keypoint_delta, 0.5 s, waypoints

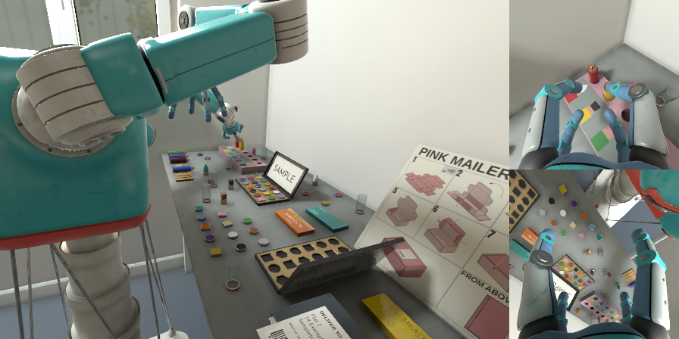R -144 95 711, 0 100 0, -48 0 88, 126, tips 0 -73 123, 72 0 123, 0 72 123, -72 0 123. L -96 275 1336, 13 59 80, 85 -48 21, 50, tips 0 32 123, 31 0 123, 0 -32 123, -32 0 124. Base. Camera 402, 1 33 94, 100 -4 0

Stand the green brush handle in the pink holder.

R500500500500501500500501500 L404474508484599416455538434t500500500i501500500m500500500r500500500 B500500500
